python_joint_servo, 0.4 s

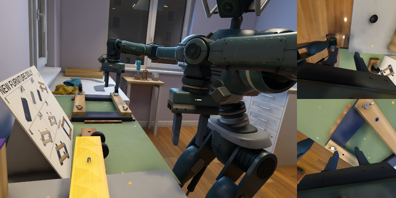R joints 80 75 -78 108 -92 93 -21, 411 -380 172, 0 -1 -100, 80 -60 1, 50. L joints 109 72 -110 136 -88 85 -36, 314 262 170, 0 1 -100, 99 -15 0, 49. Torso joints 381. Base. Camera 563 661 370, -32 -92 -23, -95 30 11
right.servo_j([1.395, 1.311, -1.355, 1.888, -1.607, 1.631, -0.358])
right.gripper.move(0.050)
left.servo_j([1.894, 1.255, -1.915, 2.371, -1.528, 1.480, -0.625])
left.gripper.move(0.049)
torso.move(0.381)
base.move(0.000, 0.000, 0.000)

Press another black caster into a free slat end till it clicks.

right.servo_j([1.460, 1.055, -1.424, 1.891, -1.611, 1.635, 0.127])
left.servo_j([1.898, 1.255, -1.912, 2.371, -1.522, 1.484, -0.626])
torso.move(0.380)
